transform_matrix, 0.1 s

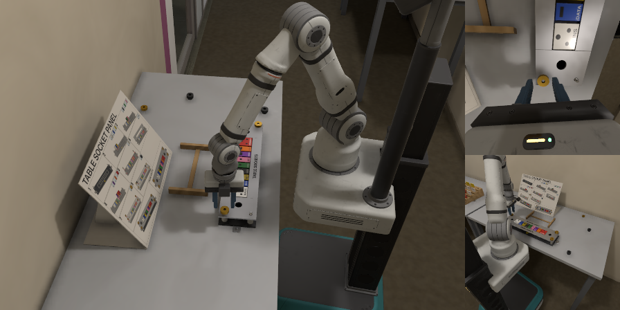R 374 262 79, 0 0 -100, -98 -22 0, 40. Base. Camera 179 1176 1145, 14 -72 -68, -98 -20 1
matrix: 0.222 -0.975 -0.001 0.374 -0.975 -0.222 -0.001 0.262 0.001 0.001 -1.000 0.079; gripper: 0.040
base: 0.000 0.000 0.000

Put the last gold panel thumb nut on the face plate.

matrix: 0.513 -0.859 -0.005 0.396 -0.859 -0.513 0.007 0.238 -0.008 0.001 -1.000 0.090
